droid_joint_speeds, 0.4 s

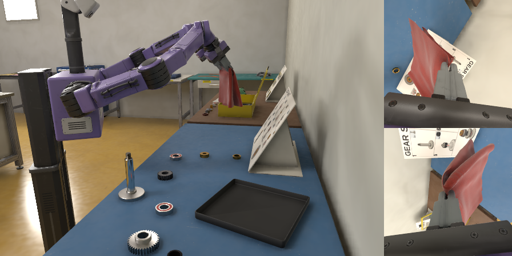R joints 108 22 103 66 -74 -94 -22, 691 -87 359, 63 19 -75, -77 -2 -64, 3. L joints 114 12 93 59 -71 -89 -17, 689 16 361, 64 -17 -75, 76 1 65, 3. Torso joints 707. Base. Camera 210 -1360 466, 23 94 -27, 97 -24 -2

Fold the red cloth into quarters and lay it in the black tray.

[-0.01, -0.01, 0.00, -0.03, 0.00, 0.01, -0.03, 1.00, -0.01, -0.03, 0.00, -0.05, 0.00, 0.01, -0.03, 1.00, 0.000, -0.233, 0.010, -0.231]
